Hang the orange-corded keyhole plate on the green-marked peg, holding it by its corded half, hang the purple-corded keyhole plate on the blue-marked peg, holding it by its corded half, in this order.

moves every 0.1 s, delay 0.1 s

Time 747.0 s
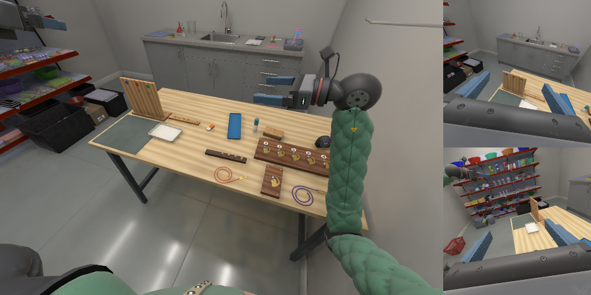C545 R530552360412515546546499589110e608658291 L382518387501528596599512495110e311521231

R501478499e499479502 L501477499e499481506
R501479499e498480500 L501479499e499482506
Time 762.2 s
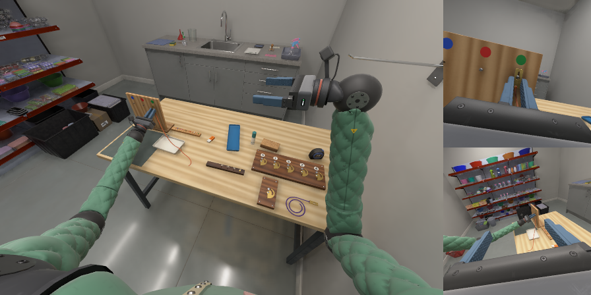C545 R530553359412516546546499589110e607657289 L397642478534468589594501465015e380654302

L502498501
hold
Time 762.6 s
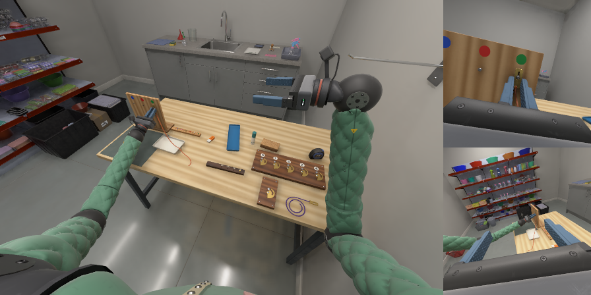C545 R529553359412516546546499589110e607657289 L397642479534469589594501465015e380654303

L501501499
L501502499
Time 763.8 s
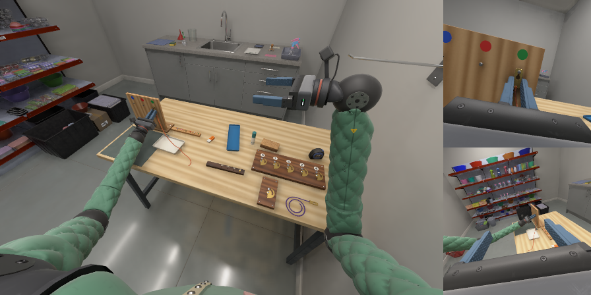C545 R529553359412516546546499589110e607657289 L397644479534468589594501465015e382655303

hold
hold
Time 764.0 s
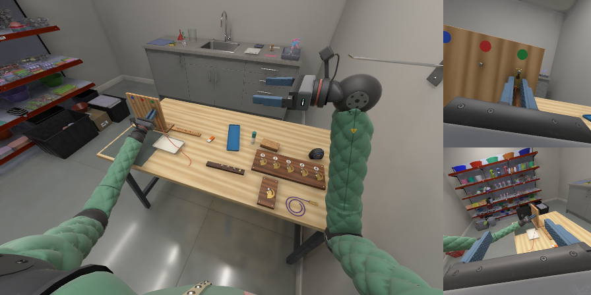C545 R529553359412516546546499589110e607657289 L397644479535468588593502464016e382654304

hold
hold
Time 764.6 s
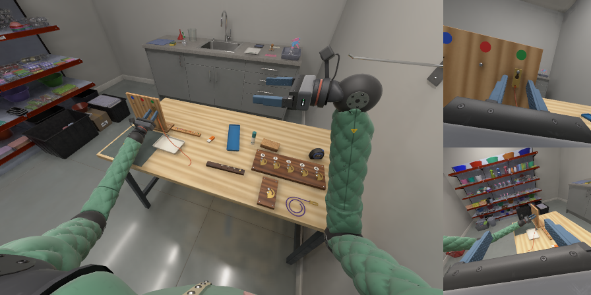C545 R529553359412516546546499589110e607657289 L397644476535469588593502464040e380655301

L518496457498501501500e485509465
L531499452493503503500
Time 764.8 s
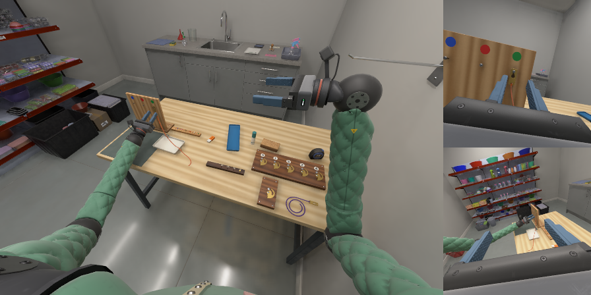C545 R529553359412516546546499589110e607657289 L398643469535469588593502464040e377657294

L542501453489507506500
L547502457487511508500e447466482
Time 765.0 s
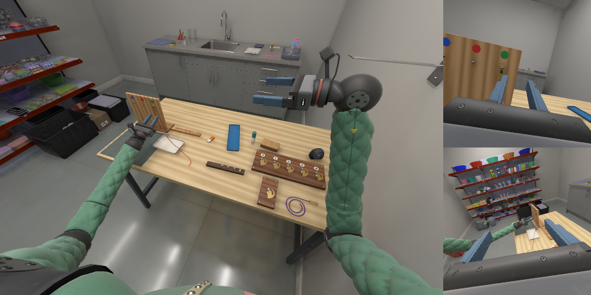C545 R530553359412515546546499589110e607657289 L404643459537474589593502462040e371658284

L551504460485514508500e441451495
L554505462485517507500e443440510
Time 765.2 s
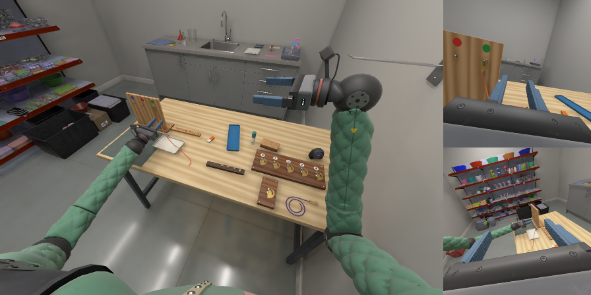C545 R530553360412515546546499589110e607657290 L414644450544485588589503455040e359652279

L555504463485519507500e449433523
L556503462486522507500
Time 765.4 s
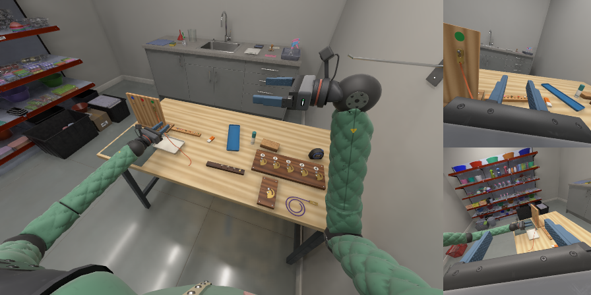C545 R530553360412516546546499589110e607657290 L426646442555497583583502445040e347639279

L556503461488525507500e474442535
L554503463490526507500e490460534
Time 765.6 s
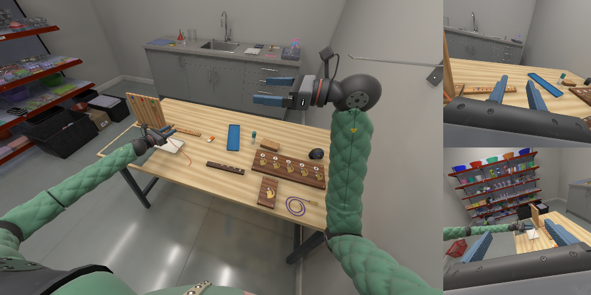C545 R530553360412516546546499589110e608657290 L438646434567508574574499433040e337625285

L556503463492527507500e500471536
L555502464495528507500e508483536
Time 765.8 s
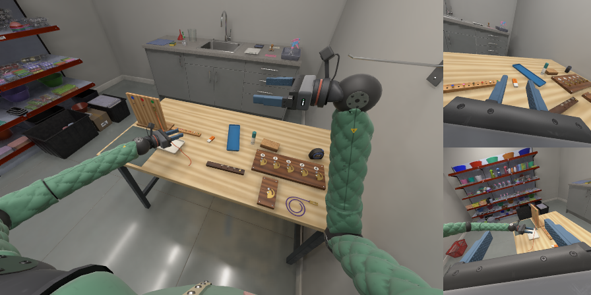C545 R530553360412515546546499589110e607657289 L449648425579516560561497421040e334616291

L556501464497528506500e515493536
L557501464498528506500e521500536
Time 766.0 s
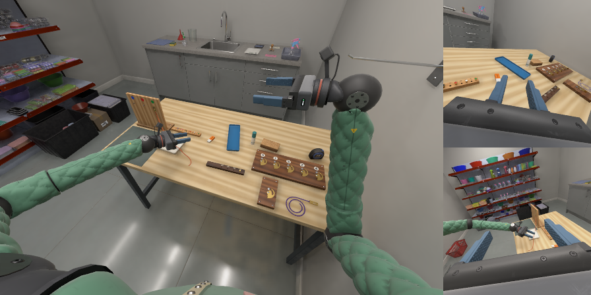C545 R530553360412515546546499589110e607657290 L461649417588522542544497410040e335611298

L557500465500527507500
L558501465502526508500
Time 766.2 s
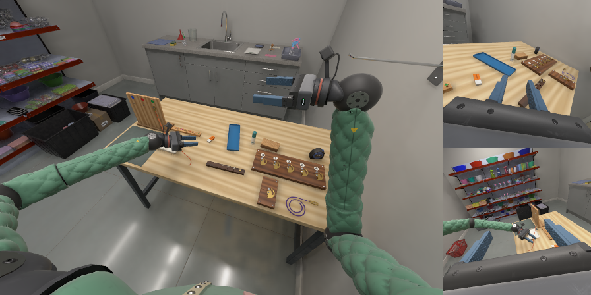C545 R530553360412516546546499589110e607657290 L473649409594526524526496403040e339611304

L558501466503523509500
L556501467504520509500
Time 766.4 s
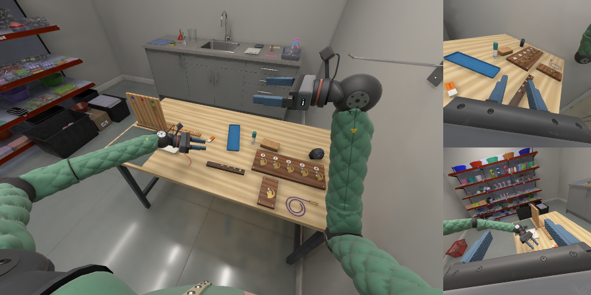C545 R530553360412516546546499589110e607657289 L485650402595531506507499400040e344612311

L556501468505518510500
L557502469505515511500
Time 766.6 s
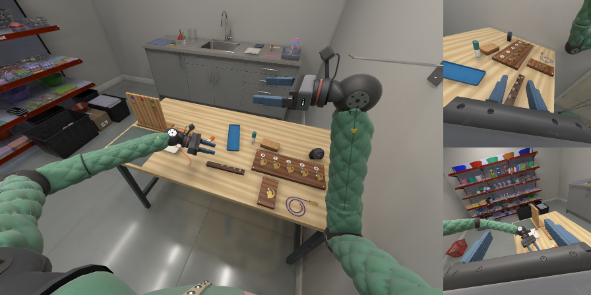C545 R530553359412515546546499589110e607657289 L497651394593537493492502400040e350612318

L557503471505511512500e538494541
L556503471505508513500
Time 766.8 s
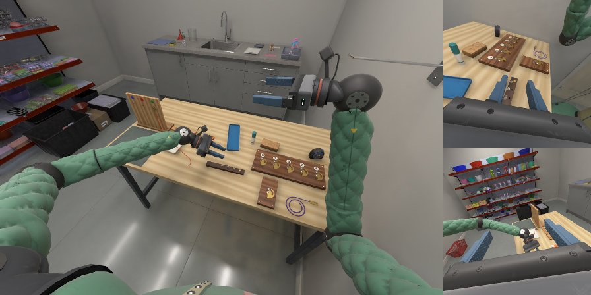C545 R529553359412516546546499589110e607657289 L509652388588545484480505402040e357612326

L555503472505506514500
L555503473504503515500
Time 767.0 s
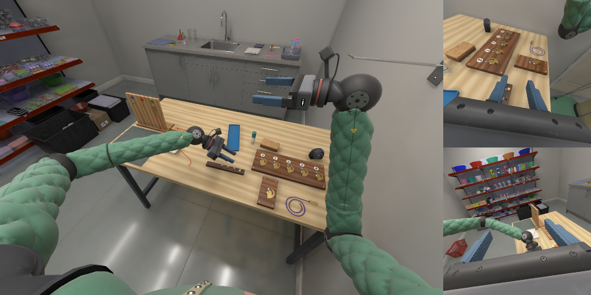C545 R529553359412516546546499589110e607657289 L521653381582553481473506404040e365609334

L556503473503501516500
L555504474503500516500
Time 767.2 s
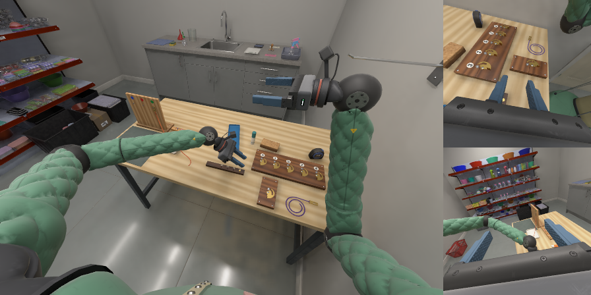C545 R529553359412516546546499589110e607657289 L533654375575563480470506405040e374607343

L555504474502498516500
L555503473501497516500
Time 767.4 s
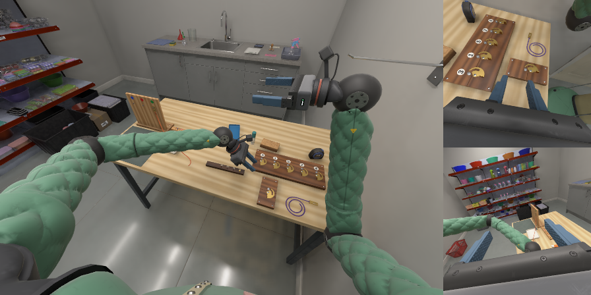C545 R529553359412515546546499589110e606657289 L545655370568571482469505405040e386605350

L555504473501498515500e572492529
L555505474501498514500e574493524
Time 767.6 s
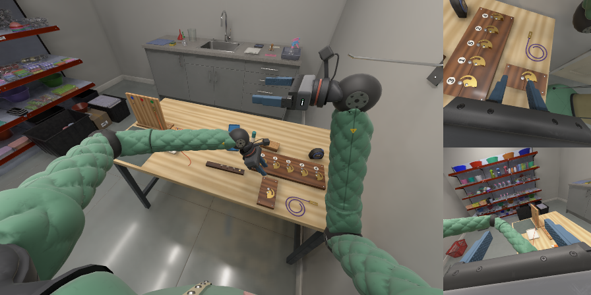C545 R529553359412515546546499589110e606657289 L556656364559579484471502404040e399603357

L555505474501499513500e576495518
L556505473501501511500e576497512
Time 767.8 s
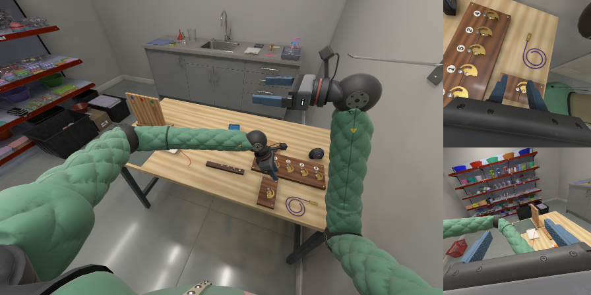C545 R529553359412515546546499589110e606657289 L568658359551585485472500404040e415601362

L555507474502503509500
L554509474502505507500
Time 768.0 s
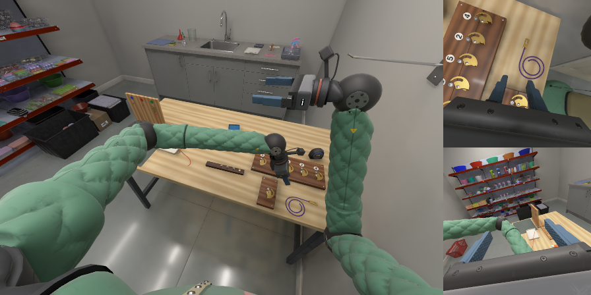C545 R529553359412515546546499589110e606657289 L580659353543589485472498404040e431600365

L550511475502507504500
L540513480503508501500
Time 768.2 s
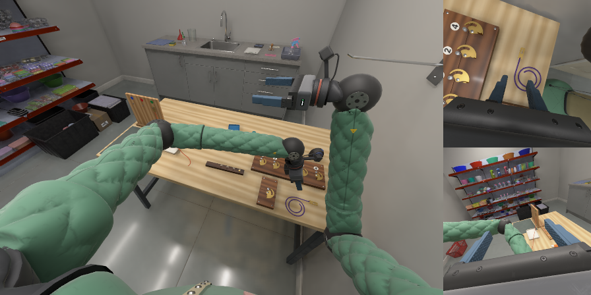C545 R529553359412515546546499589110e605657289 L592662347537592485468497405040e446600365

L528513486503507500500
L516511492
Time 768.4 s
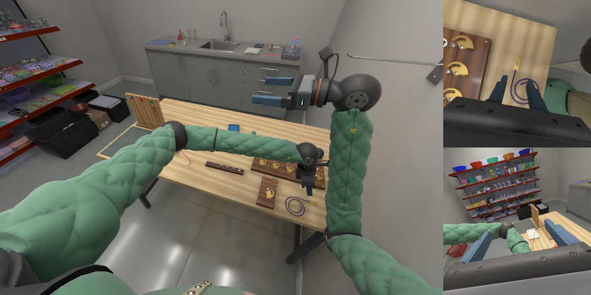C545 R529553359412515546546499589110e605657290 L601665343535592484463499407040e457601364

L507508496501501499500
L502504498
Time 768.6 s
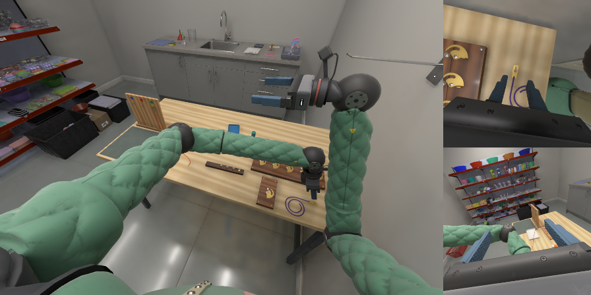C545 R528553359412515546546499589110e605657290 L605668341534593484460500408040e462602362

L500501499
L500499499500500500500
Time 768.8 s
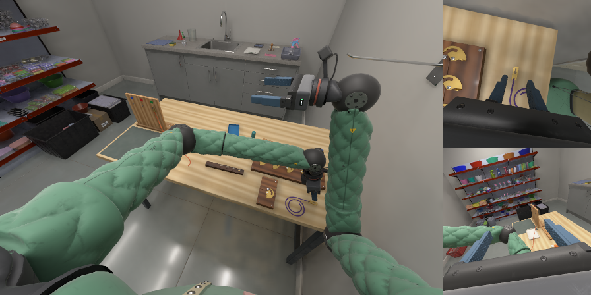C545 R528553359412515546546499589110e605657290 L606669340535593485459500409040e463603362

hold
hold
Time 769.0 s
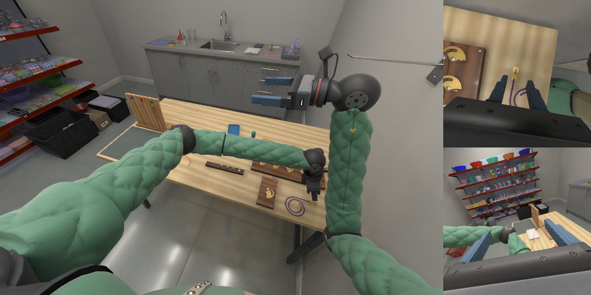C545 R528553359412515546546499589110e605657290 L606670340535593485459500409040e463603362

hold
hold
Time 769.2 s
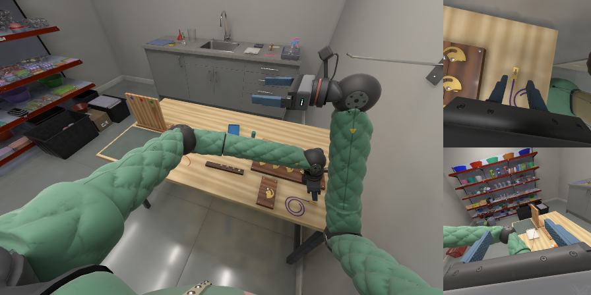C545 R528553359412515546546499589110e605657290 L606670340535593485459500409040e463603362

hold
L498499499
L497499500
hold
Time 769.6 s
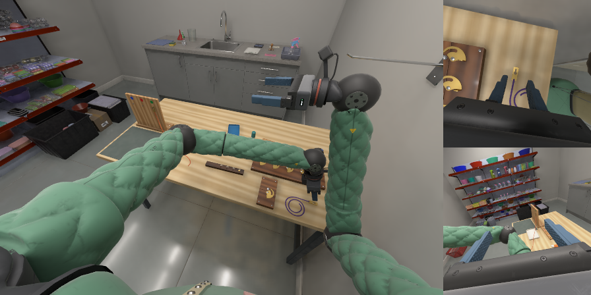C545 R528553359412515546546499589110e605657290 L606670340535593485459500409040e463603362

hold
hold
